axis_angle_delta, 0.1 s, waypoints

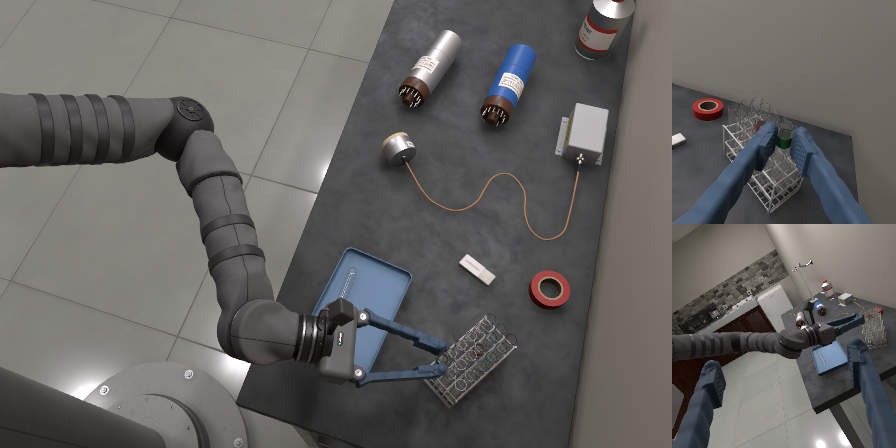R 348 -240 325, 38 92 -7, 86 -38 -34, 124. L 680 66 129, 96 -9 -26, -9 -100 0, 15. Camera 579 -127 939, -4 45 -89, 100 1 -4

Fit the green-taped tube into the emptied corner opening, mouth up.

left position: 0.0 0.0 -3.3; rotation: 0.64 0.35 -0.69 0.1; gripper: 1.0
